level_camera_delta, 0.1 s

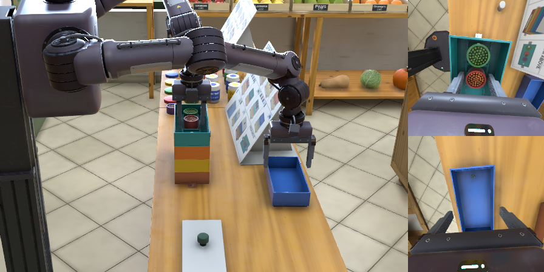R 246 757 1332, 0 100 0, -100 0 -2, 110. L -26 691 1461, 0 100 0, 100 0 5, 55. Base. Camera 840, 1 45 89, 100 -2 0

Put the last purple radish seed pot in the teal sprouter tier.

R500500500 L500488501500500500500 B500500500
